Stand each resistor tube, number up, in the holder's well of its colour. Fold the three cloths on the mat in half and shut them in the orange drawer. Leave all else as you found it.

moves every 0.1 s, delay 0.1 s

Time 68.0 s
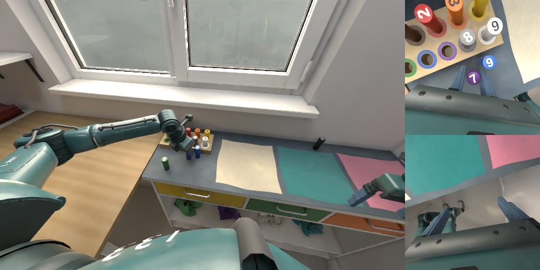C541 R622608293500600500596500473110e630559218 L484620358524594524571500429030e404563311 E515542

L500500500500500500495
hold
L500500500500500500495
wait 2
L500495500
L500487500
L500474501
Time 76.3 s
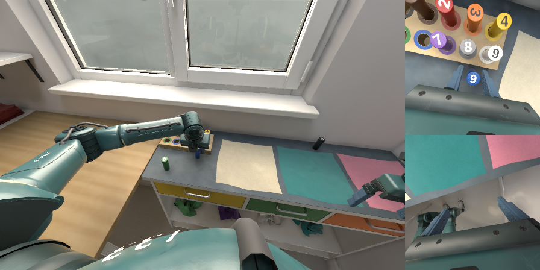C541 R622609293500600500596500473110e630559218 L493620361506594534598500482037e419567317 E515542

hold
L500500500500500500495
hold
L500500500500500500495
hold
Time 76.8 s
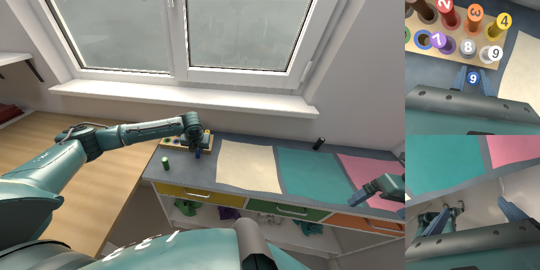C541 R622609293500600500596500473110e630559218 L493620361506594534598500482027e419567317 E515542

L500500500500500500495
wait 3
L500494500
L500487500
L500475501
L500465501e499483506
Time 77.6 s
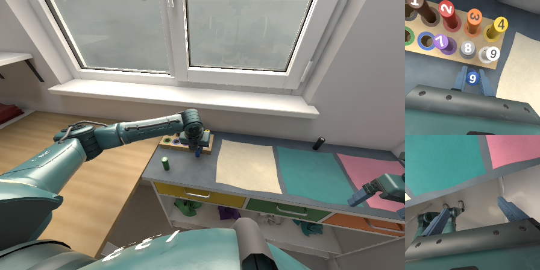C541 R622609293500600500596500473110e630559218 L493616361506594534598500482025e419566318 E515542

L500458500e499479507
L498458501
L490464507
L481472514
L472485520
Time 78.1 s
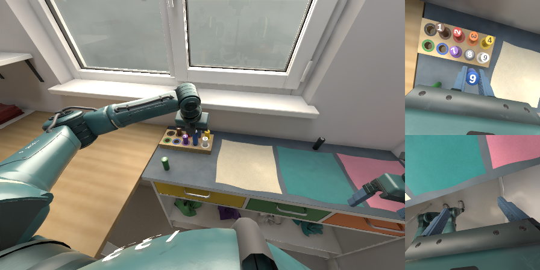C541 R622609293500600500596500473110e630559218 L490596363506594534598500482025e418557320 E515542

L467495523
L464500524
L465502524
L468510521
L474520517
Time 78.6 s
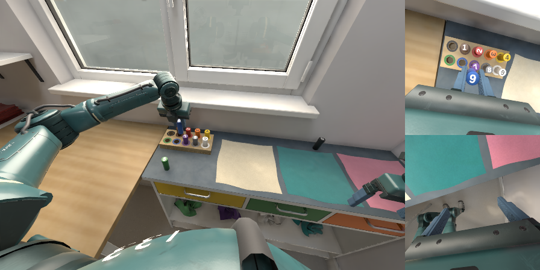C541 R622608293500600500596500473110e630559218 L473594375506594534598500482025e408554317 E515542

L484530511
L494535504e498510496
L500529500e500507498
L501518499
L500508500
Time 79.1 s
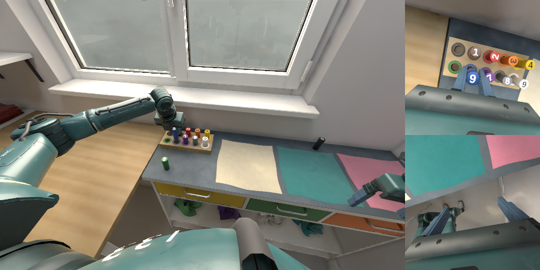C541 R622609293500600500596500473110e630559218 L468608378506594534598500482025e405558314 E515542

hold
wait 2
L500501500
L500504501
L499506501
L499506500
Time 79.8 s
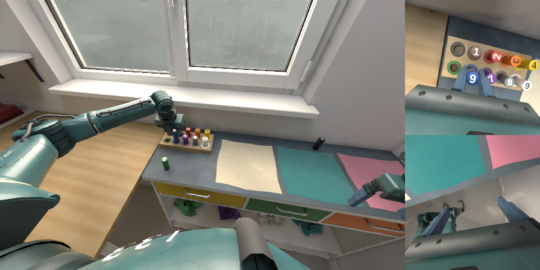C541 R622608293500600500596500473110e630559218 L467610379506594534598500482025e406559314 E515542

L500505500
L500506500
L500506500
L500506500
L500506500
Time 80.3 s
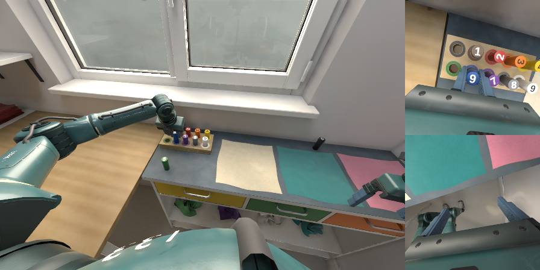C541 R622608293500600500596500473110e630559218 L467614379506594534598500482025e406560313 E515542

L500505500
L500504500
L500504500
L500504500
L500504500
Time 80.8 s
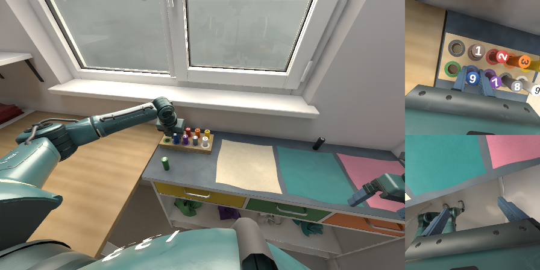C541 R622608293500600500596500473110e630559218 L467616379506594534598500482025e406561313 E515542

L500504500
L500504500
L500503500
hold
L500500500
hold
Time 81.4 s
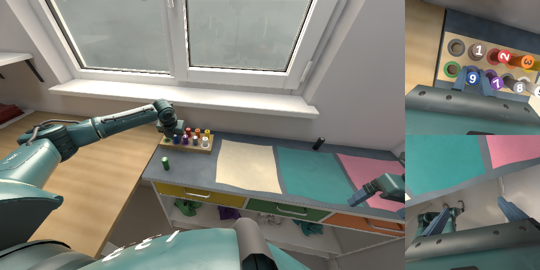C541 R622609293500600500596500473110e630559218 L467618379506594534598500482025e406562313 E515542

hold
hold
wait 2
L500500500500500500510
hold
hold
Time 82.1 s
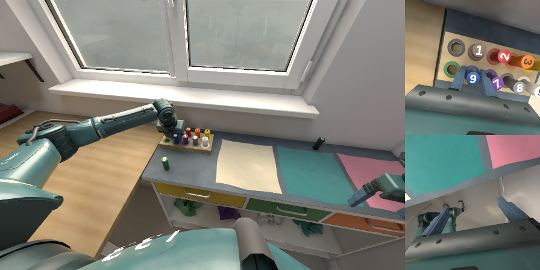C541 R622608293500600500596500473110e630559218 L467617379506594534598500482034e406562313 E515542

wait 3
L500495500
L500488500
L500476500
L500466499499500500500
L500461495
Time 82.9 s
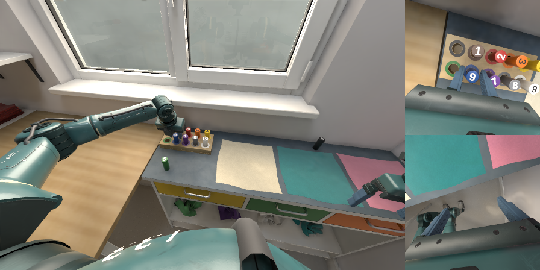C541 R622608293500600500596500473110e630559218 L467612379506594534598500482035e406560313 E515542

L498462489498500501500
L496473476493501502500
L495484464489501502503
L494491457488501503500
L494494455488502503500e489493494
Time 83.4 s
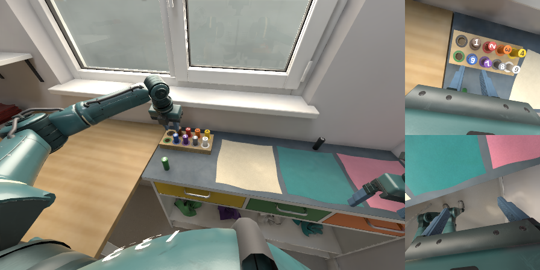C541 R622609293500600500596500473110e630559218 L466597369505597525598500481037e403554313 E515542

L493495455487502503500
L493495455487501503500
L494495455487501503500
L494495455487501503500
L493495455487502503500
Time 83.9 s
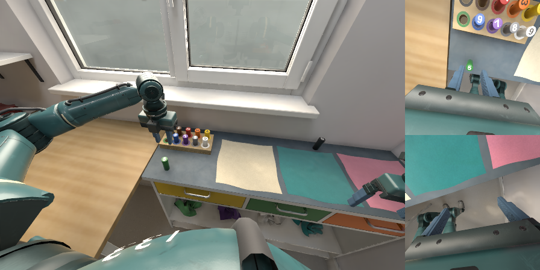C541 R622609293500600500596500473110e630559218 L463593346500600504598501478038e397552310 E515542

L493495455487502503500
L494495455487501503500
L494494455487501502503e492493494
L494494456488501502500e492492494
L494494458489501503500e493495495
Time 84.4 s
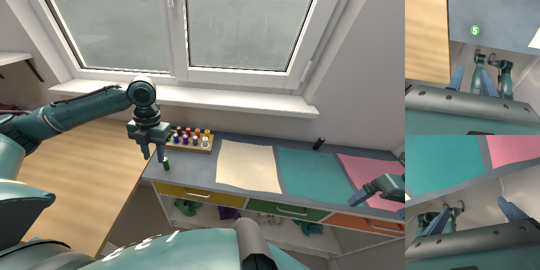C541 R622609293500600500596500473110e630559218 L459590323495598483597501476038e393550306 E515542

L495496468491501502500
L497498481494501501500
L499499491
hold
L500500500499500500500
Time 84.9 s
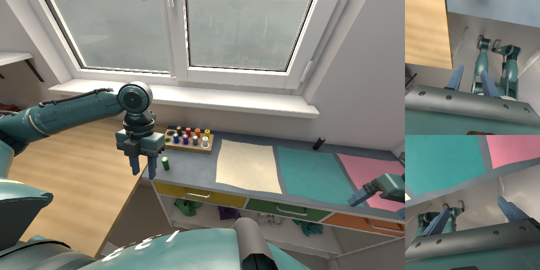C541 R622608293500600500596500473110e630559218 L457588309492595471597500474041e391549305 E515542

hold
hold
hold
R501500498 B501500501
R502500494500501500500 B502500503
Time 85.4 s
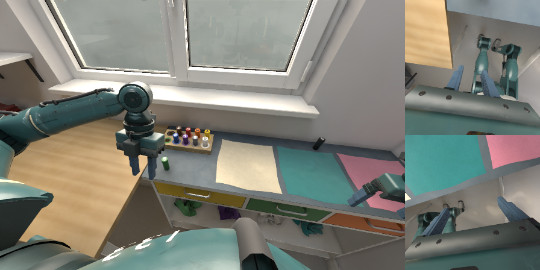C541 R622608293500600500596500473110e630559218 L457588309492595470597500474041e391549305 E515542

R502500491 B503501506
R503500487500502500500 B505501509
R504500484500502500500 B506501511
R505500481500503500500 B508501513
R505500478500503500500 B509501515
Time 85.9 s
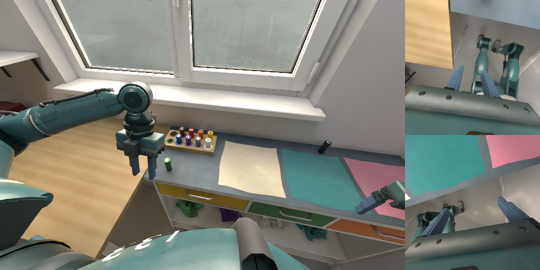C541 R624609286500600500596500471110e631553211 L457588309492595470597500474041e391549305 E515542

R506500475500503500500 L500500500 B510501517
R506500472500504500500 B510502519
R505500469500504500500 B511502520
R505500468499504501500 B512502521
R506500466499504501500 B513502522
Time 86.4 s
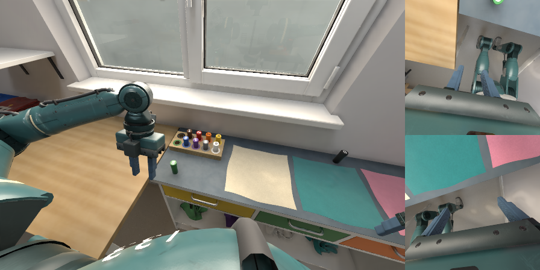C541 R627608272500600500593500464110e630530200 L458588309492595470597500474041e392549305 E515542

R506501465500505500500 B514502523
R504500463500505500500 B514502524
R503500463500505500500 B514502525
R504500463500505500500 B514502525
R503500463500505500500 B514502524
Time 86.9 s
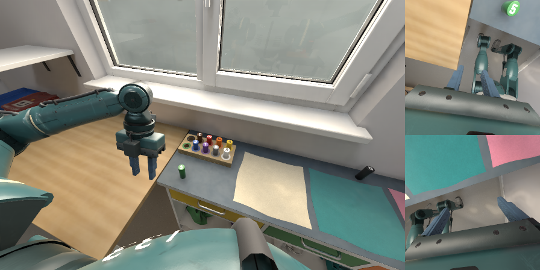C541 R630609253500600500590500456110e622508193 L457588309492595470597500474041e392549305 E515542

R502500465500505501500 B514502523
R501500466500505501500 B513502523
R500500467499504500500 B512502522
R500500468499504500500 B512502520
R500500471500504500500 B511502519
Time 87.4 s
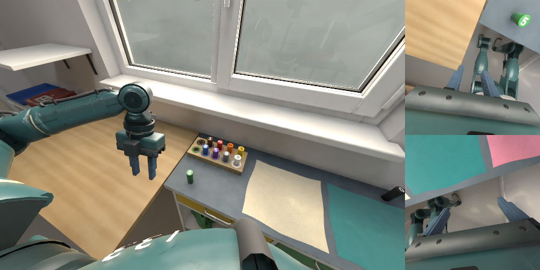C541 R631608234500600500586500449110e613498187 L457588309492595470597500474041e392549305 E515542

R500501475500504500500 B510502517
R499500477500503500500 B509501516
R499500479500503500500 B508501513
R500500483 B506501511
R499500487500502500500 B505501509
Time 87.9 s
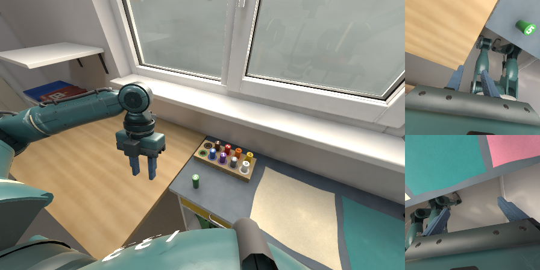C541 R630609222500600500582500443110e607494182 L457588309492595470597500474041e391549305 E515542

R499500491 B504500507
R499500494
B501500501
R500500499
hold
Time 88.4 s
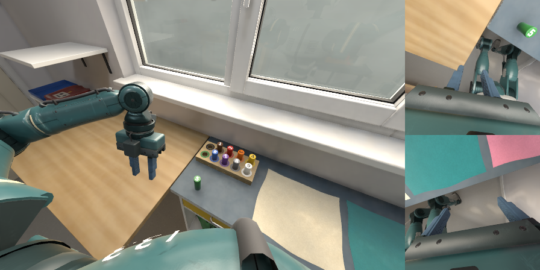C541 R630608219500600501582500442110e605493181 L457588309492595470597500474041e391549305 E515542

hold
hold
R503500505501499499497
R507499512503498498487
R515499523507497497500
R521499532510496495489
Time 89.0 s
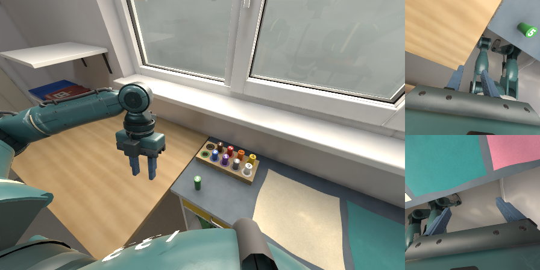C541 R632608221501600502582500443099e606493182 L457588309492595470597500474041e391549305 E515542

R525498537511495494500
R525497539511495494489
R526497540511495494500
R526497540512494494489
R525497540512494494500
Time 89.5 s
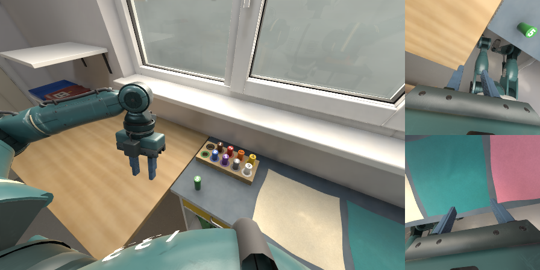C541 R644607240510597521587502451077e612501181 L458588309492595470597500474041e391549305 E515542

R525497540512495494489
R525497539511495494500
R525497539512495494489
R524497539512495494500
R523497536511495494496
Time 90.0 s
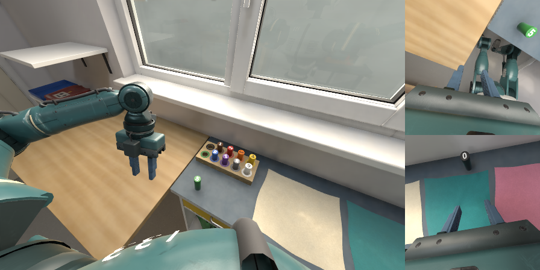C541 R657606260516589542592502460049e619512184 L457588309492595470597500474041e391549305 E515542

R517497527508496495500
R511498516505498497500
R505499507
hold
hold
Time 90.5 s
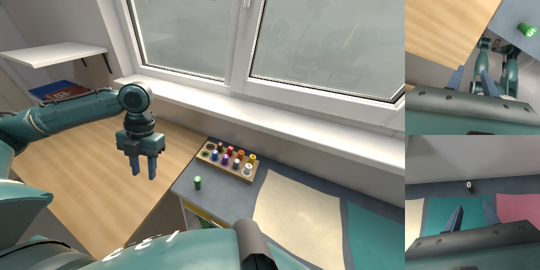C541 R665605273519582554594500466045e623520187 L457588309492595470597500474041e391549305 E515542

hold
hold
R501502502
R502505505
R504509510
R505513515
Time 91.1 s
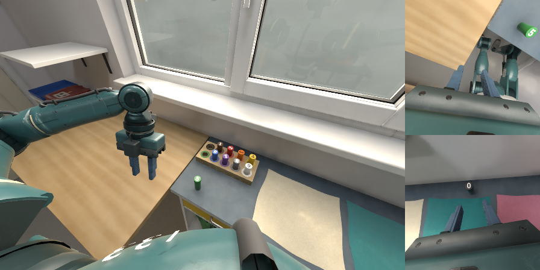C541 R665606274520582554594500466045e624521188 L457588309492595470597500474041e391549305 E515542

R506515517
R507516518
R507515518
R507514519
R508512519
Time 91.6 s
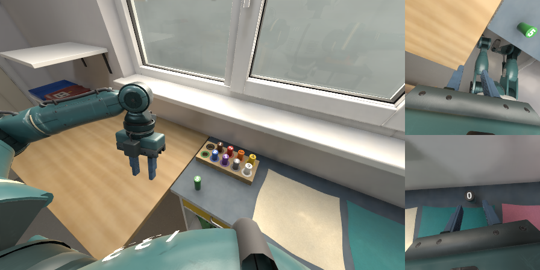C541 R669614283519582554594500466045e628529195 L457588309492595470597500474041e391549305 E515542

R507510519
R506506515
R503504509
R502502504
hold
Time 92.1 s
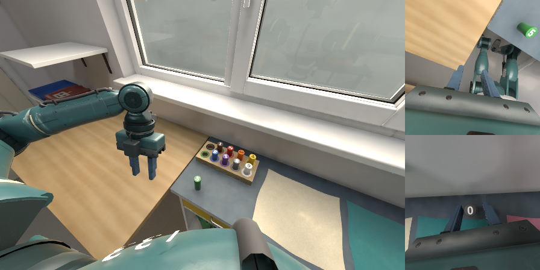C541 R671618291519582554594500466045e631537202 L457588309492595470597500474041e391549305 E515542

hold
hold
R500499499500500500495
hold
R500500500500500500495
hold
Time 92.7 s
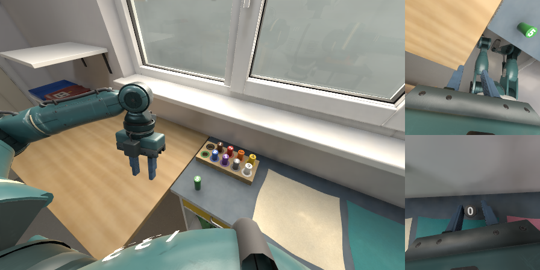C541 R672618291519582554594500466040e631538202 L457588309492595470597500474041e391549305 E515542

R500500500500500500495
R500500500
R500500500500500500495
hold
R500500500500500500495
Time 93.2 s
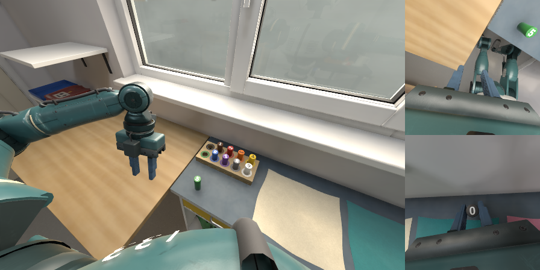C541 R671618291519582554594500466025e631538202 L457588309492595470597500474041e391549305 E515542

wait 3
R500500500500500500505
hold
hold
R499494499
R497487496
R487481488
R475479479
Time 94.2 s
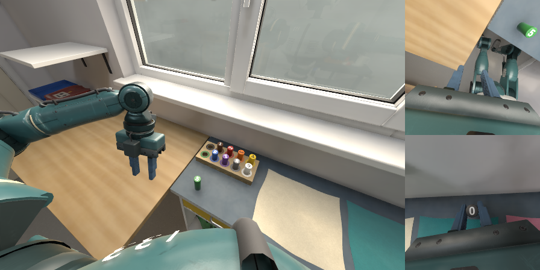C541 R671616290520582554594500466025e630536200 L457588309492595470597500474041e391549305 E515542

R467481473500500500500
R463483473
R458486481
R455487491500499500500
R454488504e494494491
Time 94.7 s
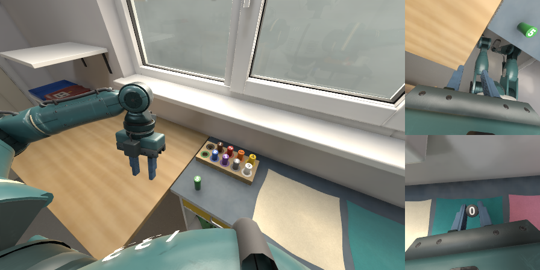C541 R654606278520582554594500466025e624519189 L457588309492595470597500474041e391549305 E515542

R454489514500498500500
R455491519
R455491520500499500500
R455491520500498500500
R455490521
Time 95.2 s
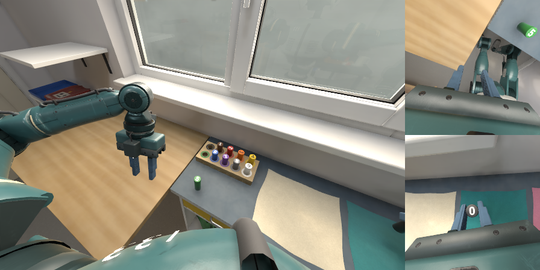C541 R630601285518582554595500468025e624521188 L458588309492595470597500474041e391549305 E515542

R455491521500498500500
R455491520
R455491520500498500500
R455490520
R455491520501498500500
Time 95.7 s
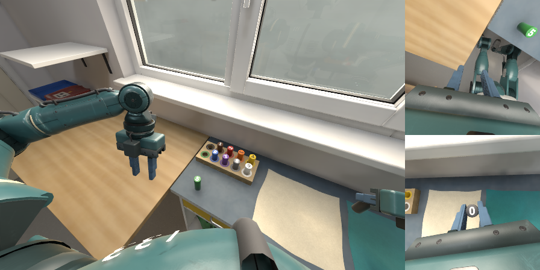C541 R606596296517582555596500471025e630535200 L457588309492595470597500474041e391549305 E515542

R455491520
R455491521500499500500e499539558
R456492523500499500500
R458495525500499500500
R458498527
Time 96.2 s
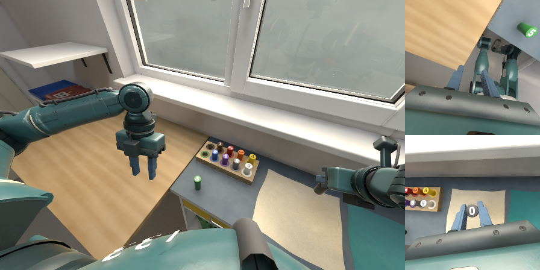C541 R582591307515582556596500474025e631555228 L457588309492595470597500474041e391549305 E515542

R459499529
R459499530
R460499531
R460500531e467508546
R460500530e466503542
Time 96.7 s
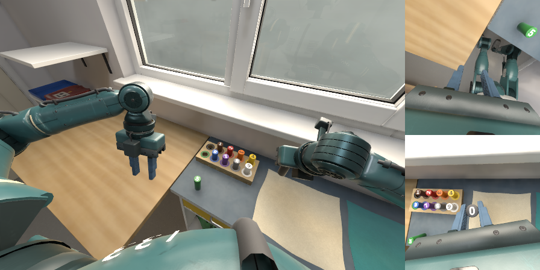C541 R561590322515582555597500474025e616567259 L458588309492595470596500474041e391549305 E515542

R460500530e463501539
R460500530e463500535
R460500531
R460500532
R462500532500500501500
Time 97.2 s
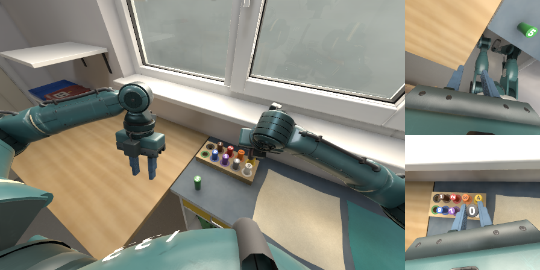C541 R540590338516582555597499474025e597567279 L457588309492595470596500474041e391549305 E515542

R464501534
R466502536
R467503538
R467504539e461488515
R468508538
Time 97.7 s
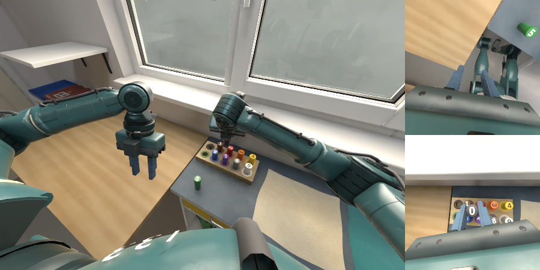C541 R521591356516582555596499473025e576564290 L458588309492595470596500474041e391549305 E515542

R471513535
R480526525
R490536514
R498533506
R500523502
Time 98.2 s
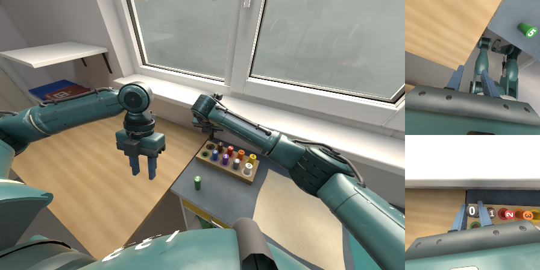C541 R508601371516582555596499474025e558563293 L458588309492595470596500474041e391549305 E515542

R501511500
hold
hold
hold
R500502499
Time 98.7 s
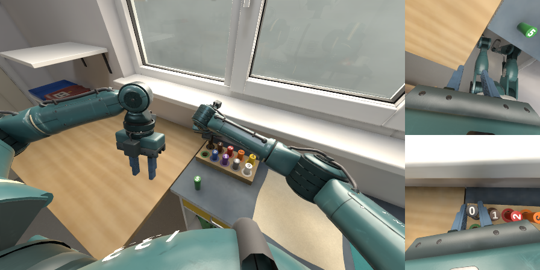C541 R508607371515582556597500474025e558566292 L457588309492595470597500474041e391549305 E515542

R500503499
R500506497
R500508496
R500507497
R500504498
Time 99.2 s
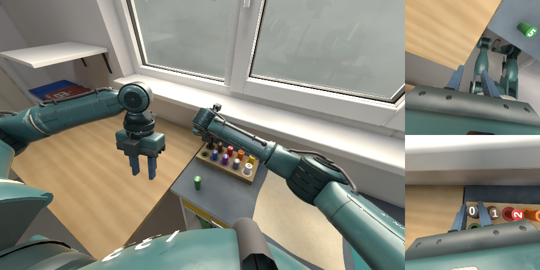C541 R508610370515582556597500474025e558568292 L457588309492595470597500474041e391549305 E515542

R500502499
hold
hold
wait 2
R500502500
R499504500
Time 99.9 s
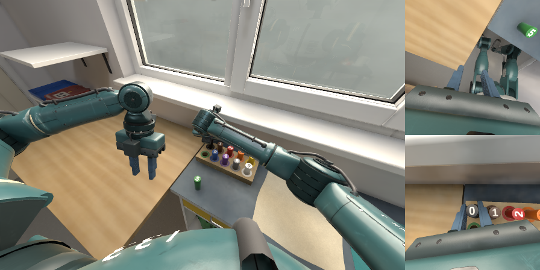C541 R508610370515582556597500474025e558568292 L457588309492595470597500474041e391549305 E515542

R500505500
R500505500
R500505500
R500506500
R500506500
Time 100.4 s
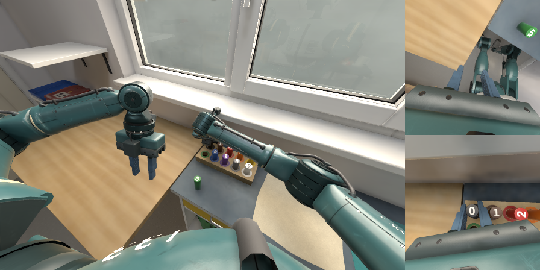C541 R508613370515582556597500474025e558569291 L457588309492595470597500474041e391549305 E515542

R500506500e501499500
R500505500
R500503500
R500504500
R500503500
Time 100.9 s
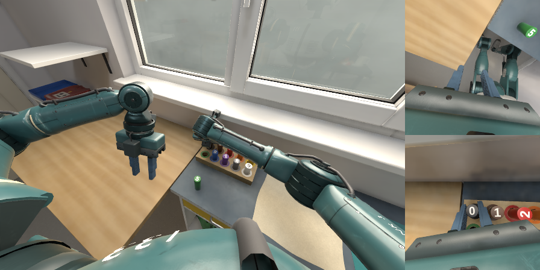C541 R508616370515582556597500474025e558570291 L457588309492595470597500474041e391549305 E515542

R500503500
R500503500
R500504500
R500500500
hold
hold
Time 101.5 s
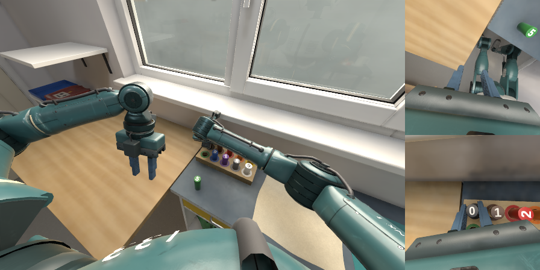C541 R508616370515582556597500474025e558570291 L457588309492595470597500474041e391549305 E515542

hold
hold
hold
R500500500500500500510
R500500500500500500508
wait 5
